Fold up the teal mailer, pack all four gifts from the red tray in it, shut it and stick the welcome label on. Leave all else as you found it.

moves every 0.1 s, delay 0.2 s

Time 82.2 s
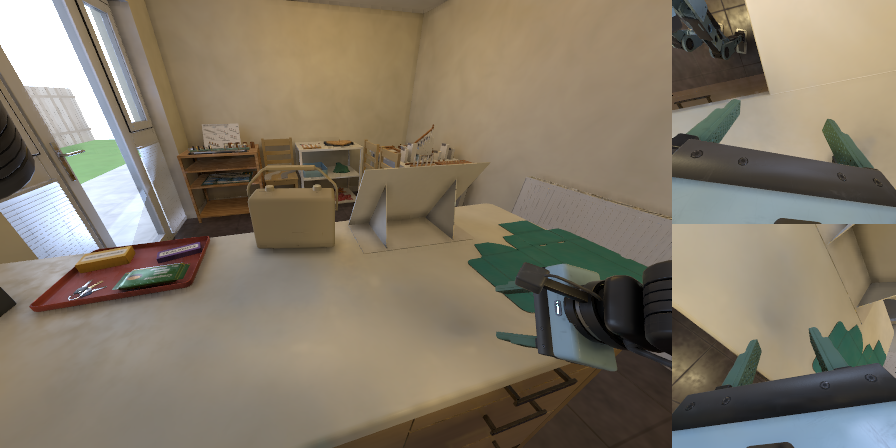C529 R568579315492576564512437577065e636538237 L368549240499600500402499518110e422504294 E510529

hold
R500501500500499499500
R501501500500500500500
hold
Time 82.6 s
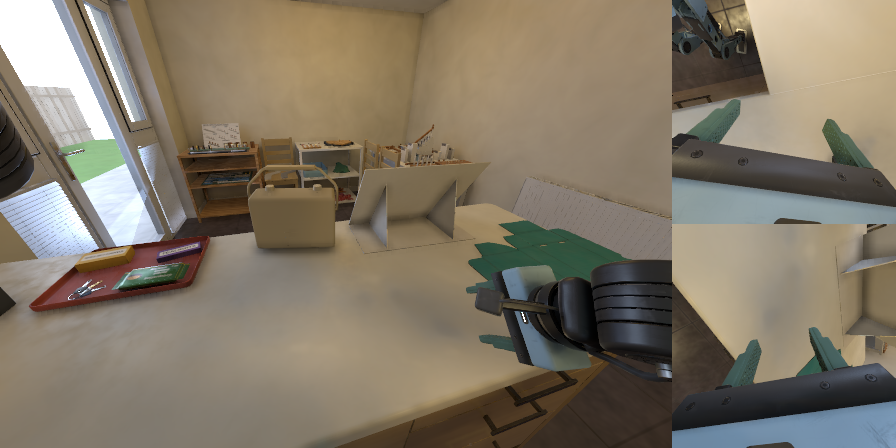C529 R562579314494577564492436576065e632535243 L368548240499600500402499518110e422504294 E510529

B501497494
B504493483
B506487471
B508482460
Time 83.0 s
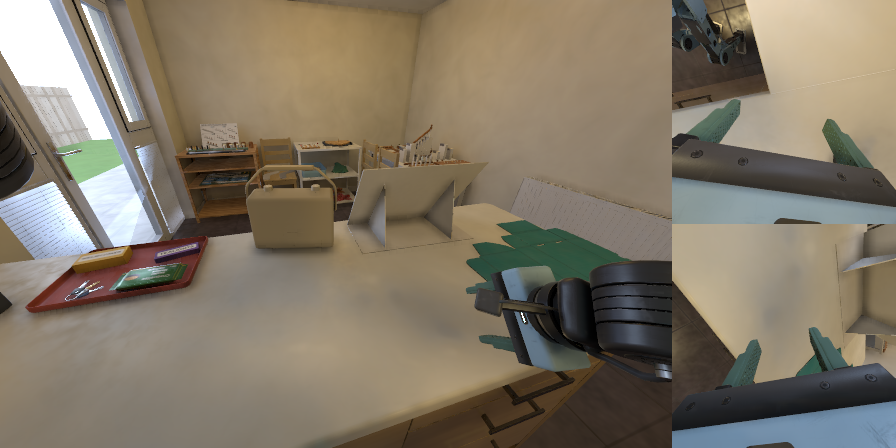C529 R562579314494577564492436576065e633535243 L368549240500600501402500518110e423504294 E510529

B510478450
B512474441
B513470434
B513467427
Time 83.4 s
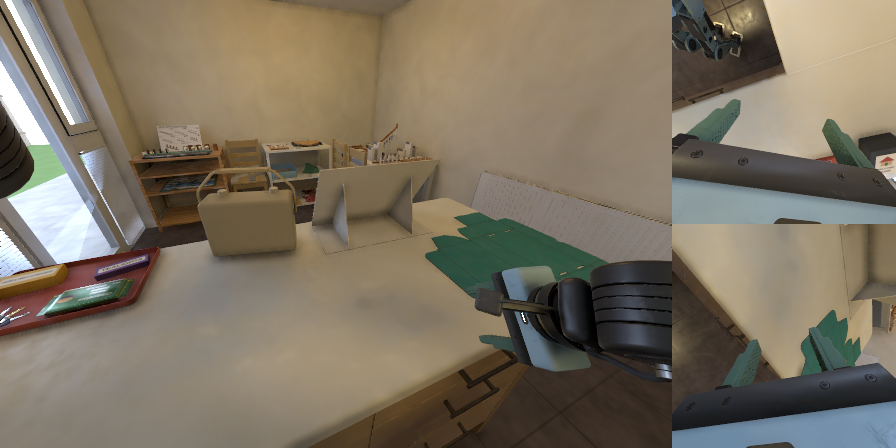C529 R562579314494577564493436576065e633535243 L368549240500600500402500518110e422504294 E510529

B514466423
B514465421
B515465421
B514466424
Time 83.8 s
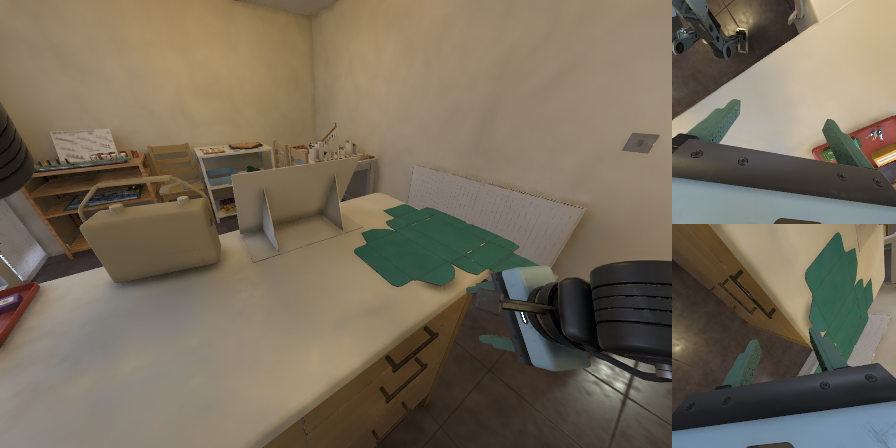C529 R562579314494577564493436576065e633535243 L368548240499600500402499518110e422504294 E510529

B514467427
B513469432
B511473439
B510477449
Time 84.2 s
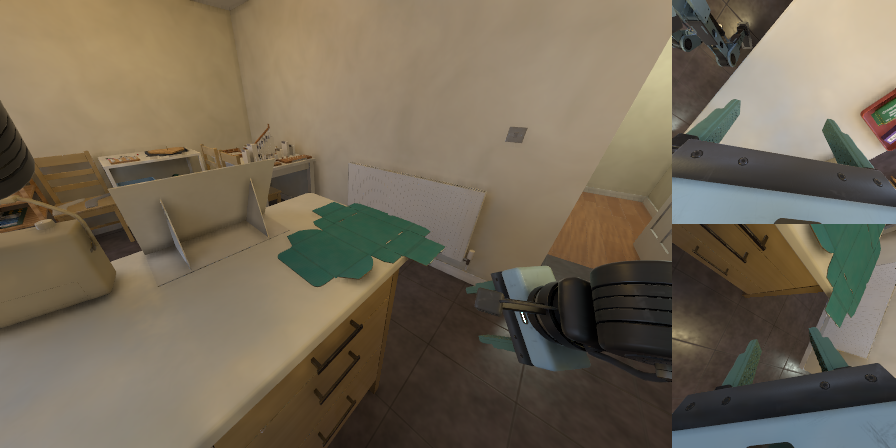C529 R562579314494577564493436576065e632535243 L368548240499600500402499518110e422504294 E510529

B508482458
B506486468
B504491480
hold
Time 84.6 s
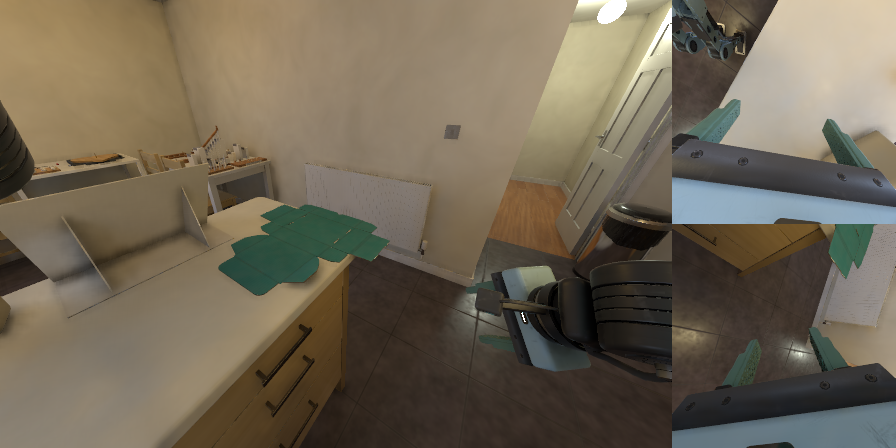C529 R562579314494577564493436576065e632535243 L368548240499600500402499518110e421504294 E510529

B503499499
B508497501
B515494500
B521490499
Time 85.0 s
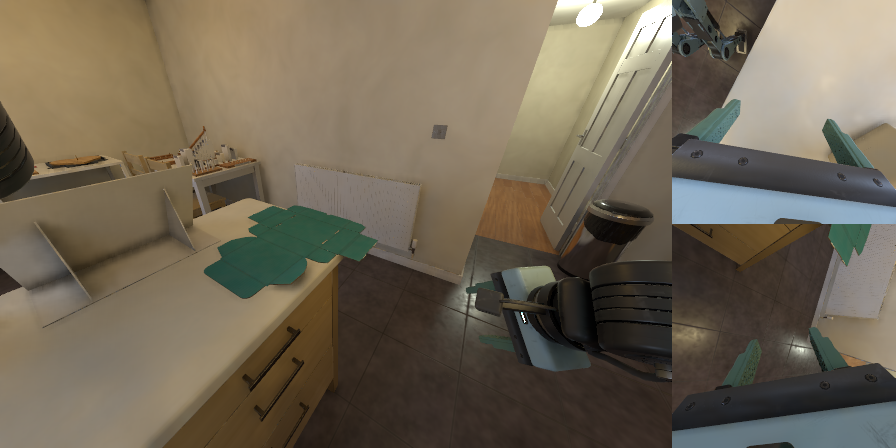C529 R562578314494577564493436576065e633535243 L368549240500600501402500518110e423504295 E510529

B526487499
B531485499
B536483499
R500500501 B541481499
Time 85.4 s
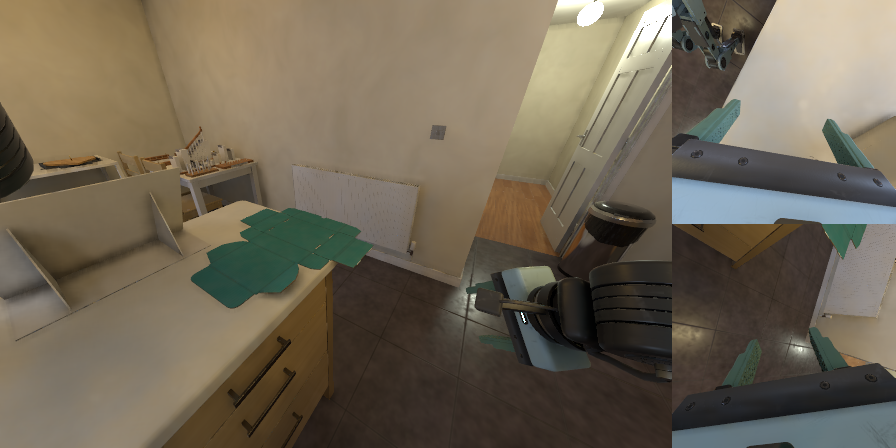C529 R562579314494577564493436576065e633535243 L368548240499600501402499518110e422504294 E510529

B546479500
B550477500
B553475499
B557474499
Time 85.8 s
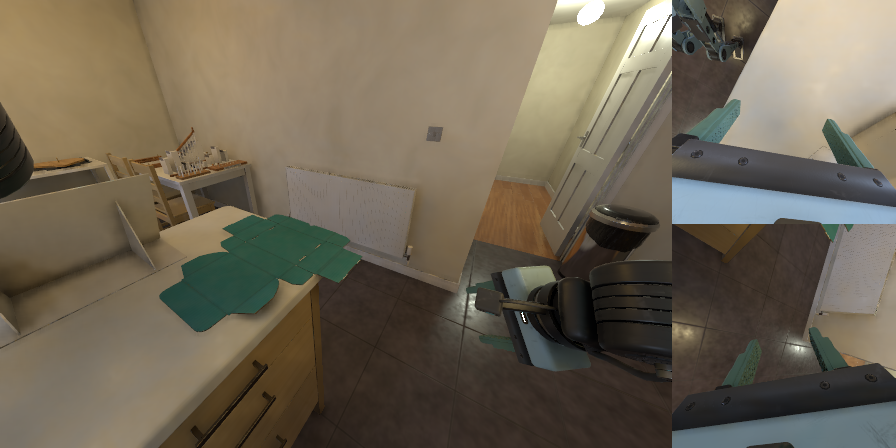C529 R562579314494577564493436576065e633535243 L368548240499600501402499518110e422504294 E510529

B560472499
B563471499
B564470498
B565470499
